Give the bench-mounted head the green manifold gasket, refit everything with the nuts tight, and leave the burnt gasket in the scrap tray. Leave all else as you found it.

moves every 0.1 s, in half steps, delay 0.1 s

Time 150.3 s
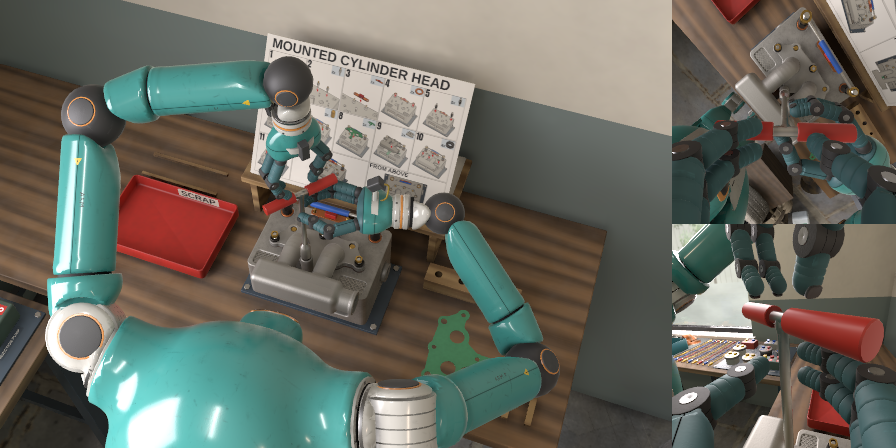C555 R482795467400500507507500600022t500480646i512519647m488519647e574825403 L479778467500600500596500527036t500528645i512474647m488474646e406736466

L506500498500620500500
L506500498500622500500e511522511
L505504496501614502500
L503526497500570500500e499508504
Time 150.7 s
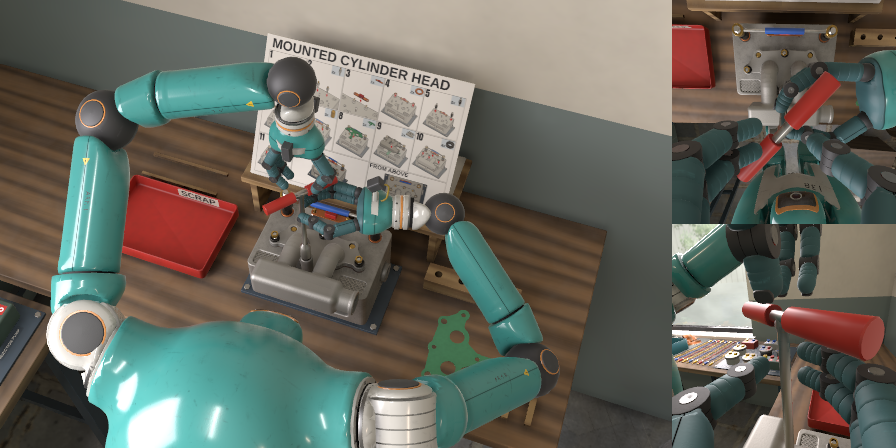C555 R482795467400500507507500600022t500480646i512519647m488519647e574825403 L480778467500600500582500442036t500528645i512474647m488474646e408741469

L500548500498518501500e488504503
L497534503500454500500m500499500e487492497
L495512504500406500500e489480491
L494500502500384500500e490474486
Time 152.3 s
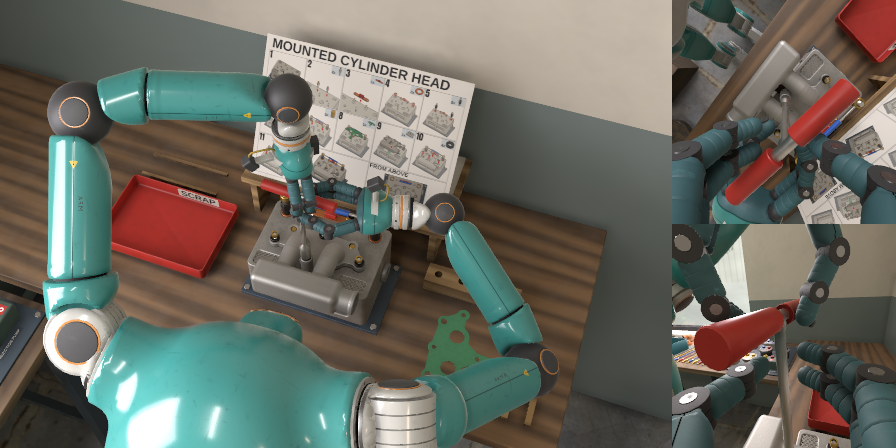C555 R482795467400500507507500600022t500480646i512519647m488519647e574825403 L478785465500600500450500587036t500528645i512474647m488474647e404722456

L503498497500390500500
L501496498500470500500
L499494502500564500500
L495484505500610500500m500499500
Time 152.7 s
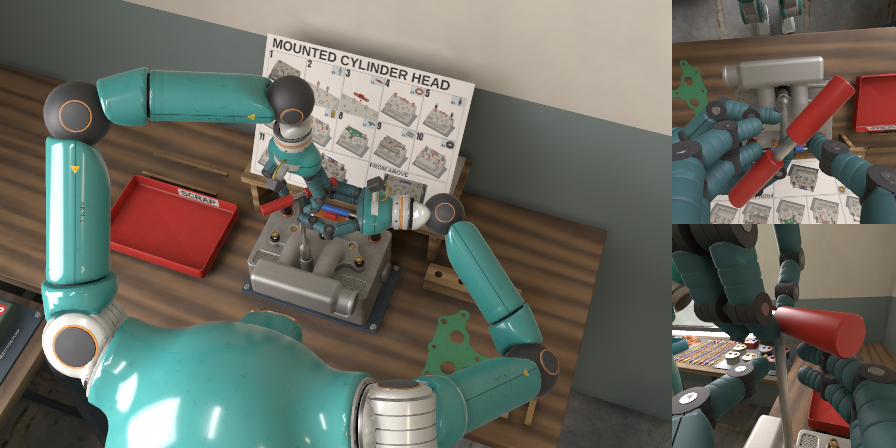C555 R482795466400500507507500600022t500480646i512519647m488519647e574825403 L478784464500600500418500557035t500527645i512474647m488475647e404720453

L496468507500620500500m500499500
L497468505500622500500e499518517
L499478504498622501500t500501500e500518516
L502490506499618502500e502518516
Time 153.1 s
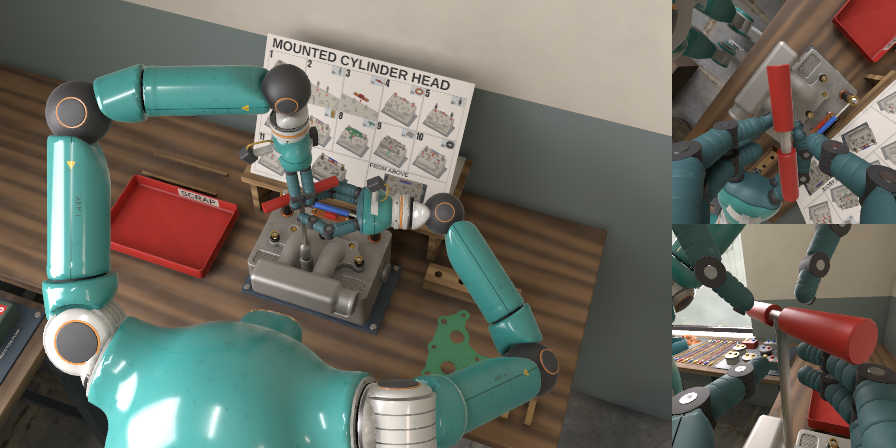C555 R482795467400500507507500600022t500480646i512519647m488519647e574825403 L478779466500600500493500600036t500527645i512474647m488474647e403725458

L502498508501616502500e503520518
Re502502501 L504500505500618500500e503526520
L505500503500620500500
L505498503500620500500
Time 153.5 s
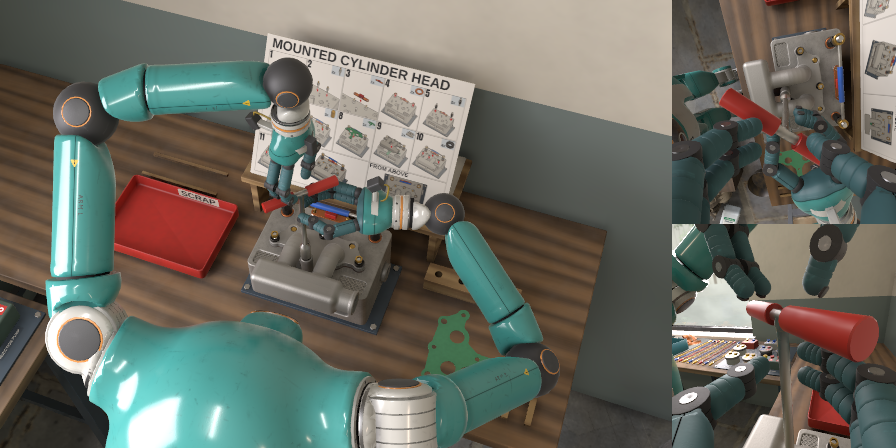C555 R482795467400500507507500600022t500480646i512519647m488519647e575825403 L478778467500600500572500569037t500528645i512474647m488474647e404730462

L505502503500620500500
L506500500500620500500e511526516
L506500500501622502500
L506500498500622500500
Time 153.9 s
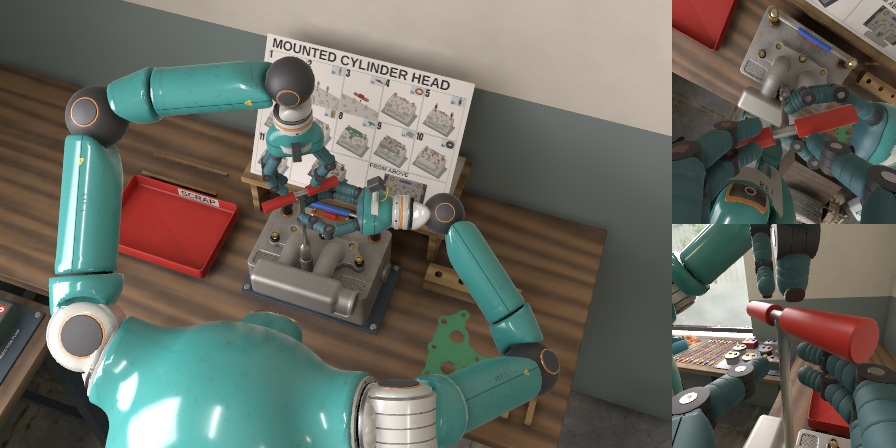C555 R482795467400500507507500600022t500480646i512519647m488519647e574824403 L479778467500600500599500487037t500528645i512474647m488474647e407736466

L506506498498618501500
L504500499500580500500
L502498499500534500500
L499500498
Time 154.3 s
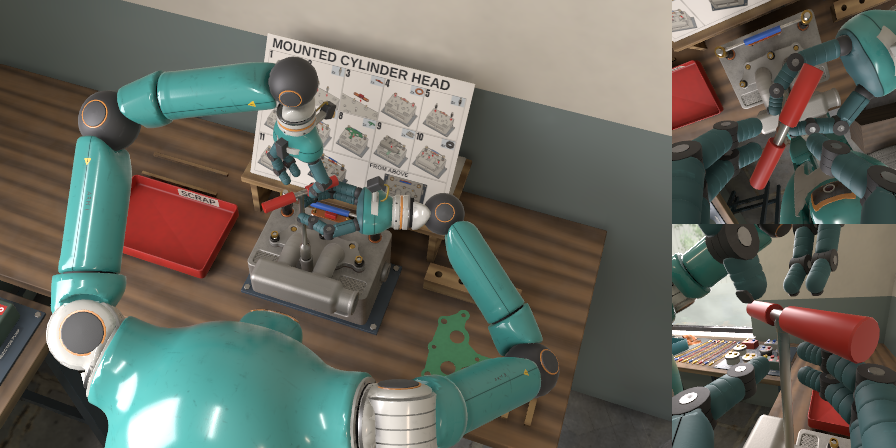C555 R482795467400500507507500600022t500480646i512519647m488519647e574825403 L480778467500600500568500427037t500528645i512474647m488474647e408740468

hold
L500502500
L501522502e494502502
L499544502500496500500
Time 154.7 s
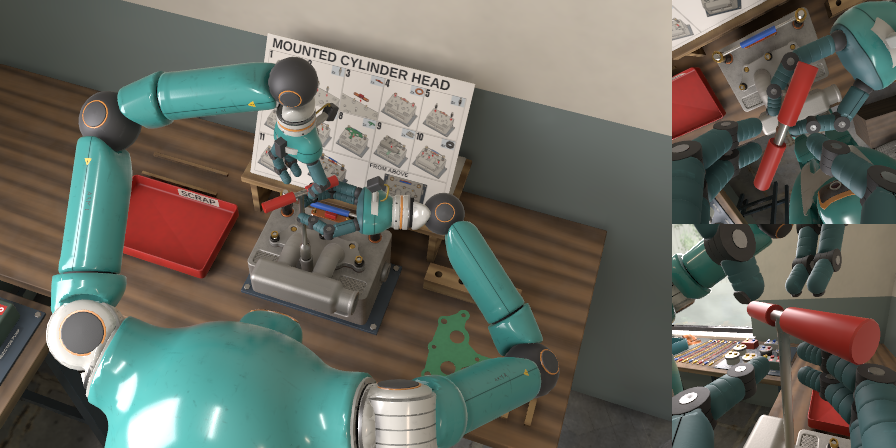C555 R482795467400500507507500600022t500480646i512519647m488519647e574825403 L480779467500600500567500426037t500528645i512474647m488474647e408741469

L497538503500460500500
L495516504502412499500
L495500504502386499500
L494500502500380500500
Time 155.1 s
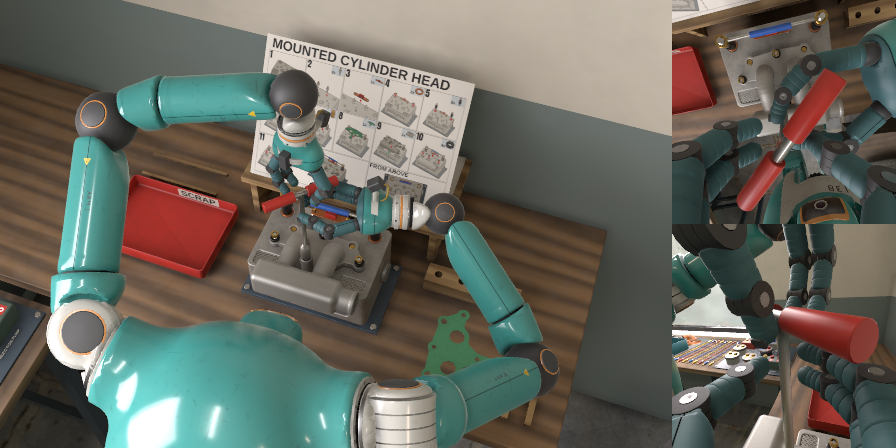C555 R482795467400500507507500600022t500480646i512519647m488519647e574825403 L480785468500600500592500461037t500528646i512474647m488474647e406740468

L494500500500378500500t500499500e489472484
L493500498500378500500
L495500497499378498500
L497500497499378498500e492468479
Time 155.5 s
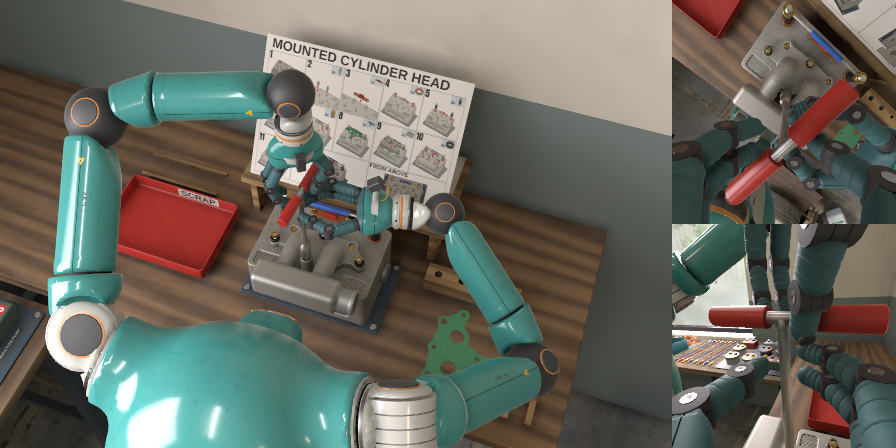C555 R482795467400500507507500600022t500480646i512519647m488519647e574825403 L478785468500600500588500547037t500528646i512474647m488473647e404734465

L496498495500380500500
L496498495500378500500
L498500494500380500500
L500500494500380500500
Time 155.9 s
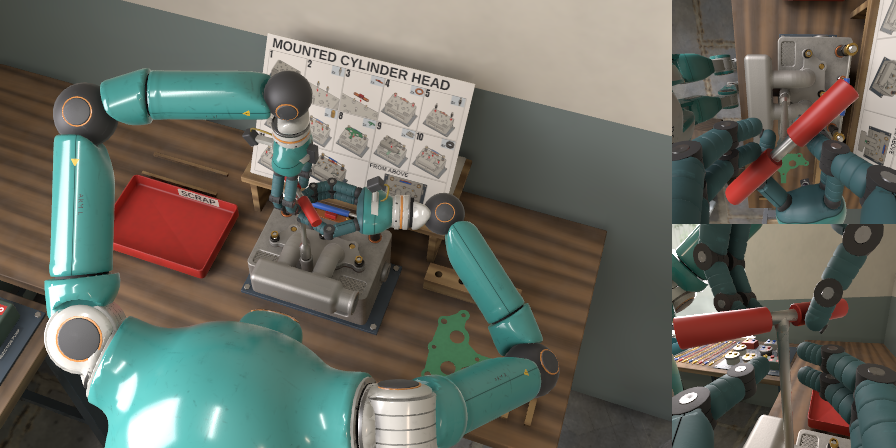C555 R482795467400500507507500600022t500480646i512519647m488519647e574825403 L478785467500600500518500598037t500527646i512474647m488473647e403727460

L500500494500378500500m500501499e505464472
L503500495500378500500
L505500495500378500500
L505502496500386500500
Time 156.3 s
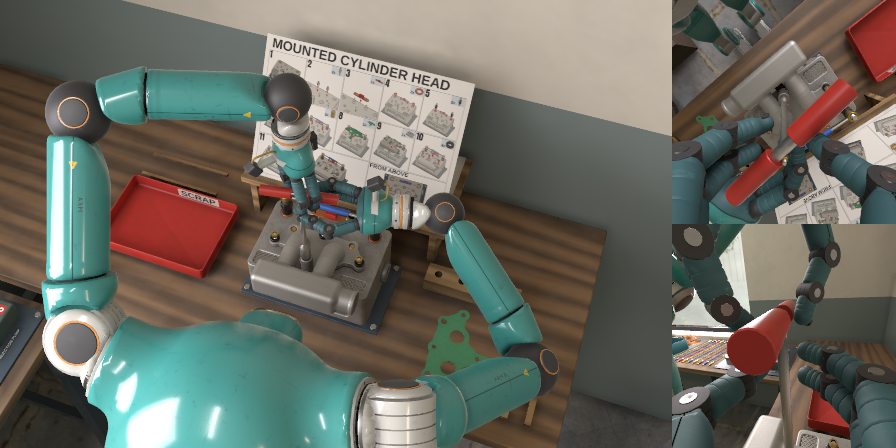C555 R482795467400500507507500600022t500480646i512519647m488519647e574824403 L478785465500600500434500575036t500527646i512474647m488474646e404720454

L502498499500460500500
L496494501500554500500m500501500
L495484505500608500500m500500501
L495470505500620500500e493520519
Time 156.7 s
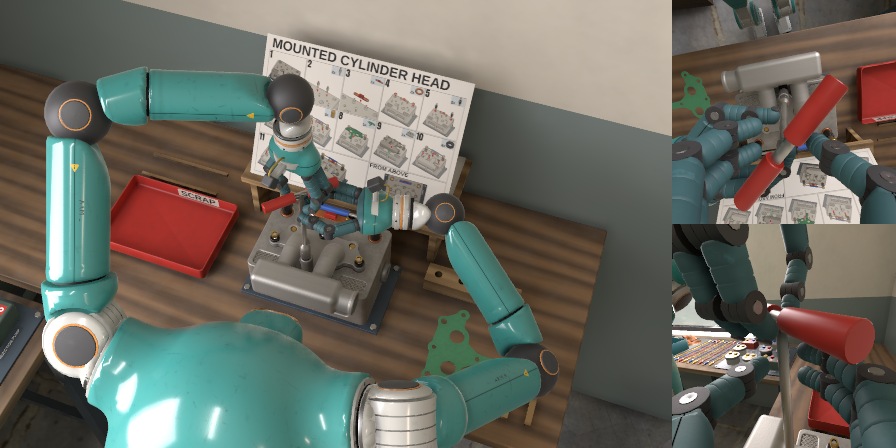C555 R482795467400500507507500600022t500480646i512519647m488519647e574825403 L478784465500600500430500572036t500527646i512474647m488474646e404722455

L497468505500620500500e499518517
L500476506500620500500e499520519
L502488506500622500500
L502496506501622502500
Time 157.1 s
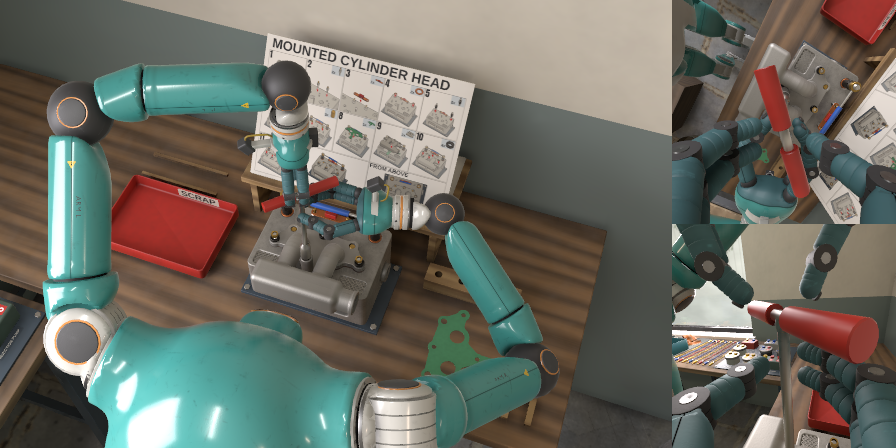C555 R482795467400500507507500600022t500480646i512519647m488519647e574825403 L478778467500600500513500599036t500527646i512474647m488474647e403726459

L502500506501620502500
L504500505500620500500
L505500503500622500500
L507500502500620500500e509526516
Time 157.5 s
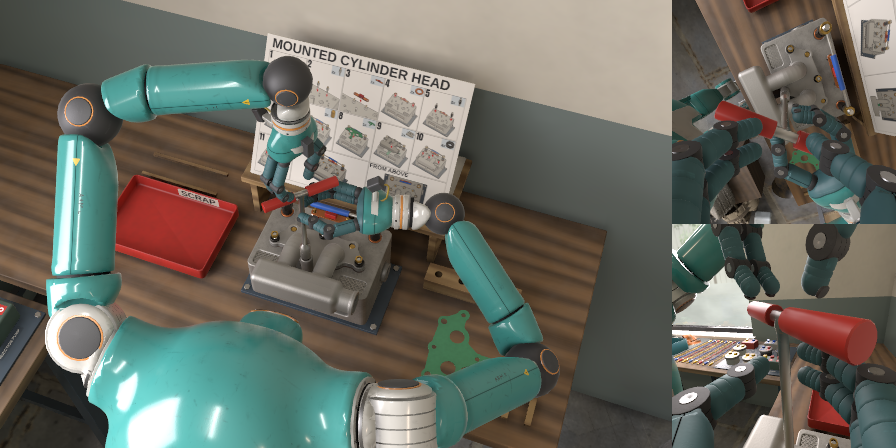C555 R482795467400500507507500600022t500480646i512519647m488519647e574825403 L478778468500600500586500552036t500527646i512474647m488474647e405733465

L506500500500620500500
L506500500501622502500
L506502498501620502500e514524513
L505502496500618500500
